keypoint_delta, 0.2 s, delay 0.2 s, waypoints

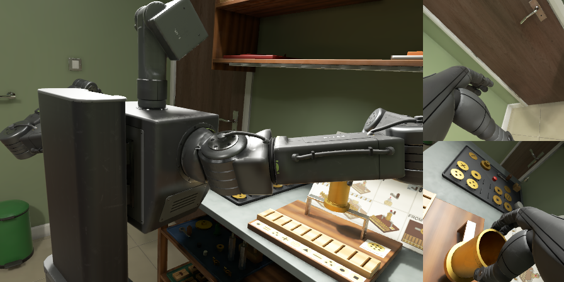R 400 286 784, 1 100 -2, -33 2 94, 50, tips 12 7 105, 21 69 105, 6 69 105, -8 34 50, -18 33 45. L -412 225 1214, 10 94 32, -28 34 -90, 81, tips 13 10 103, 18 -89 104, 3 -90 105, -11 -90 102, -24 -88 86. Base. Camera 1304, 1 24 97, 100 -6 0

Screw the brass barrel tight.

R502501500442501524554499480t502515499i499493499m500492498r500501498l500501498 L500500500 B500500500
